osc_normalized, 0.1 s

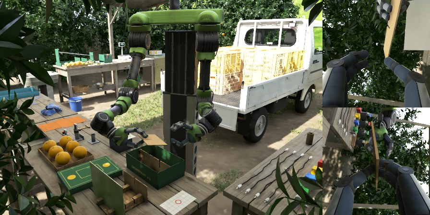R 596 71 1108, -22 97 5, -22 -10 97, 0, tips 0 -8 145, 12 6 146, -12 5 147. L 571 210 1137, 79 -59 17, 22 2 -98, 32, tips 0 25 146, 12 -24 147, -12 -24 147. Base. Camera 1524 578 1590, -87 -39 -30, -41 91 -1

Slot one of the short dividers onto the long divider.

[-0.018, 0.014, 0.026, 0.025, 0.021, -0.004, 1.00, 0.000, 0.000, 0.000, 0.000, 0.000, 0.000, 0.000, 0.000, 0.000, 0.000, 0.000, 0.000, 0.000, 0.000, 0.000, 0.49, 0.000, 0.000, 0.000, 0.000, 0.000, 0.000, 0.000, 0.000, 0.000, 0.000, 0.000, 0.000]
